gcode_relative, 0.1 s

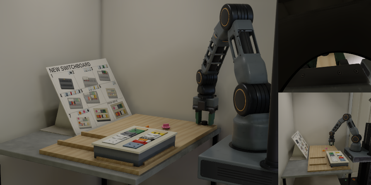R 341 -259 32, 0 0 -100, -100 0 0, 44. Base. Camera -374 1537 504, 49 -85 -18, -86 -50 1

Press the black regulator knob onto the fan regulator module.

G91 G1 X0.0 Y0.0 Z0.0 A0.0 B0.0 C0.0 S4.5
